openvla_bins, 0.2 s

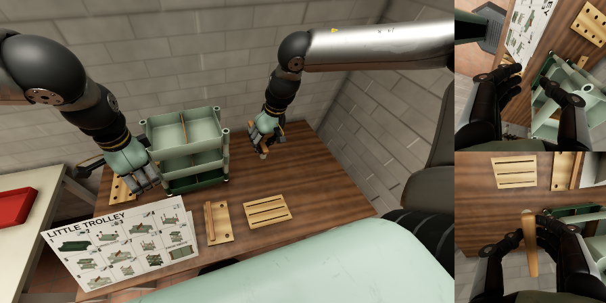R 122 -23 613, -7 63 78, -97 15 -21, 15, tips 0 -18 144, 23 14 146, 0 15 146, -23 15 146. L -222 69 468, 0 61 79, -59 -63 49, 30, tips 0 25 145, 23 -23 146, 0 -23 146, -23 -23 147. Base. Camera 831, 0 -61 -79

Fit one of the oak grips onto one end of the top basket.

101 106 118 129 127 127 0 128 128 128 128 128 128 128 128 128 128 128 128 128 128 128 128 128 128 61 128 128 128 128 128 128 128 128 128 128 128 128 128 128 128
